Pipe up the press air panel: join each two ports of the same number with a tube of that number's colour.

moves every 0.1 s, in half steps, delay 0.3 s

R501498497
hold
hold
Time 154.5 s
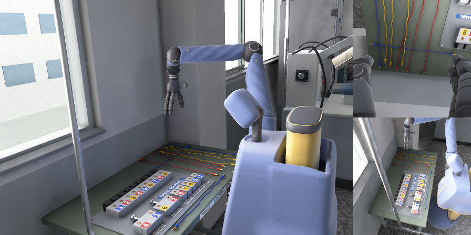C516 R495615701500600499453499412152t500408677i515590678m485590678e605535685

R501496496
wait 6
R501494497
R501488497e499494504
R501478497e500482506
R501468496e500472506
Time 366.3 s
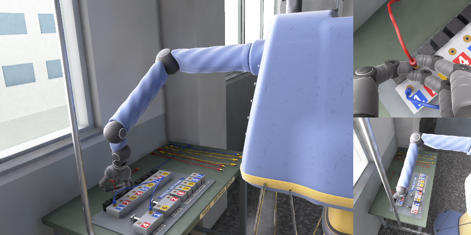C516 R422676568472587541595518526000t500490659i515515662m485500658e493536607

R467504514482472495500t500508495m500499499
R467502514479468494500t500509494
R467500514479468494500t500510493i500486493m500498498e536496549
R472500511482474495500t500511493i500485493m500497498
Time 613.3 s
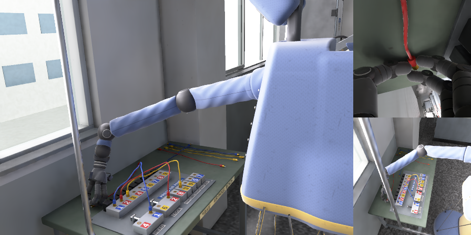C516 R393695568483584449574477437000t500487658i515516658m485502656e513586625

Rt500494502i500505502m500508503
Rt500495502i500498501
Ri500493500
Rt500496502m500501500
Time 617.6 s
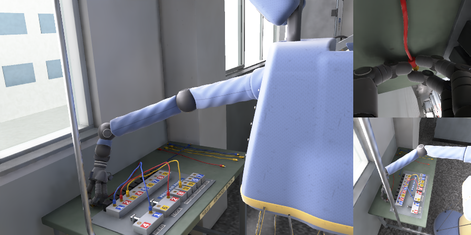C516 R393694569483584449574477437000t500489657i515514659m485501655e513586626

Ri500477488
hold
hold
hold
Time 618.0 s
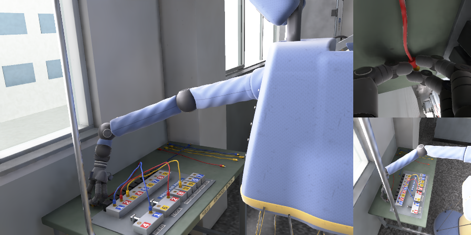C516 R393694569483584449574477437000t500489657i515514660m485500656e513586626

hold
R501488497
R502474499503498501500t500516489i500480489m500494495e492480502
R502450506512490498500t500513491i500483491m500496497
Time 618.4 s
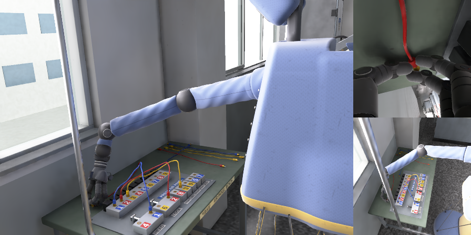C516 R393694569483584449574477437000t500489657i515514660m485500656e513586626

R504432511524482495500t500510494i500485493m500498499
R506428519532472496500t500507496i500488494m500501500
R515438527539460496500i500487494m500500499
R523456535539452498500t500509495i500486493
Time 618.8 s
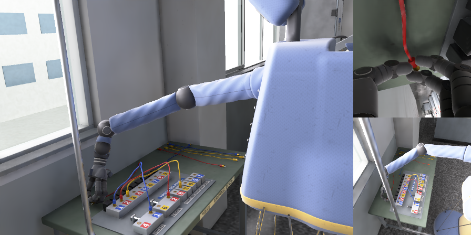C516 R393687570486587453577480440000t500489658i515514660m485500656e510576626

R528474535538448501500
R533484538535446504500
R535484537534444508500
R534486535533446513500
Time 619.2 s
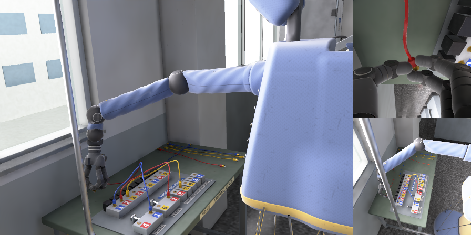C516 R397677578497597476593494463000t500489658i515514661m485501656e503557621

R535490533532446515500t500506496i500488494m500500499
R541496529526450517500t500507495i500487493
R547504523522454518500m500499500e543468543
R552510518516458518500
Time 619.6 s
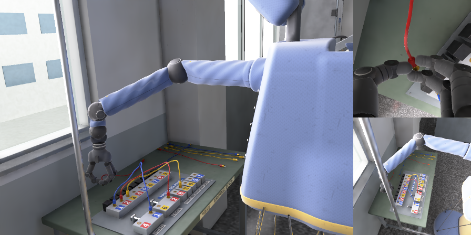C516 R404674587494600500600506504000t500489659i515514661m485501656e506544624

R551514509512462517500
R544512505509470514500
R532508501505480511500
R516502499502490506500t500506496i500488493m500501500
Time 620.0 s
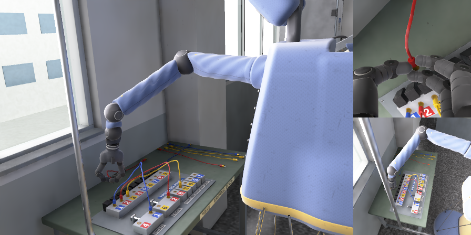C516 R414676593478597510590517540000t500488658i515514661m485501656e517539635

Rt500503498i500490495m500503501
Rt500502499i500491496m500504502
Ri500491495m500503501
Rt500504498i500490495m500501501
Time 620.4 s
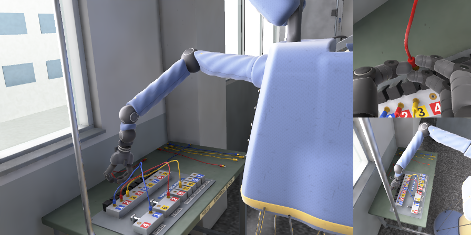C516 R420678594470595510583521552000t500488658i515513661m485502656e522539639

Rt500506497i500490494
hold
R509508495
R520524492502500499500i500489494
